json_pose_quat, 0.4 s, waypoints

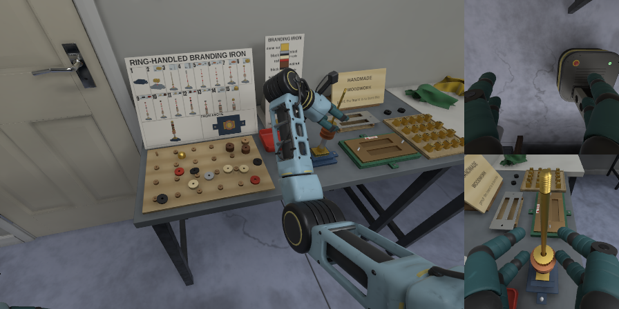R 569 -408 947, 7 -84 -54, -100 -8 0, 40, tips 19 -28 131, 19 28 131, -19 27 133, -19 -25 132. L 251 370 788, 0 0 -100, 0 -100 0, 112, tips 19 66 131, 19 -66 131, -19 -66 131, -19 66 131. Base. Head -12 45. Camera 133 -15 1302, 69 -15 -71, -21 -98 0
{"right": {"position": [0.569, -0.408, 0.947], "rotation": [0.325, 0.644, -0.596, 0.352], "gripper": 0.040, "thumb": [0.019, -0.028, 0.131], "index": [0.019, 0.028, 0.131], "middle": [-0.019, 0.027, 0.133], "ring": [-0.019, -0.025, 0.132]}, "left": {"position": [0.251, 0.370, 0.788], "rotation": [0.001, 1.000, 0.000, -0.002], "gripper": 0.112, "thumb": [0.019, 0.066, 0.131], "index": [0.019, -0.066, 0.131], "middle": [-0.019, -0.066, 0.131], "ring": [-0.019, 0.066, 0.131]}, "base": [0.000, 0.000, 0.000], "head": [-0.208, 0.784]}

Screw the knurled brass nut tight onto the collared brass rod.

{"right": {"position": [0.571, -0.407, 0.949], "rotation": [0.127, 0.846, -0.233, 0.463], "thumb": [0.019, -0.029, 0.131], "index": [0.019, 0.029, 0.131], "middle": [-0.019, 0.028, 0.131], "ring": [-0.019, -0.028, 0.131]}, "left": {"rotation": [0.001, 1.000, 0.000, 0.000]}}
